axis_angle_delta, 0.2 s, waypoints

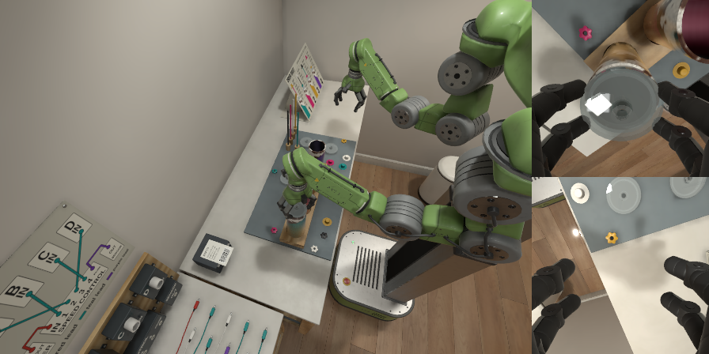R 380 -442 263, 0 0 -100, 96 -29 0, 77, tips 19 -47 146, 18 46 146, -18 46 146, -18 -47 147. L 461 155 243, 0 0 -100, -68 -74 0, 59, tips 19 38 146, 18 -37 146, -18 -35 146, -18 39 146. Base. Camera 359 565 1022, 27 -52 -81, -93 -35 -8

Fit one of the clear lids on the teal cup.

right position: 0.0 0.0 0.0; gripper: 7.8; thumb: 0.0 0.0 0.0; index: 0.0 0.0 0.0; middle: 0.0 0.0 0.0; ring: 0.0 0.0 0.0
left position: 0.0 -0.1 -1.3; rotation: -0.28 -0.96 -0.11 0.2; gripper: 4.4; thumb: -0.1 -1.6 -0.3; index: 0.0 2.6 -0.6; middle: 0.0 2.5 -0.6; ring: 0.0 -2.7 -0.6
base: 0.0 0.0 0.0
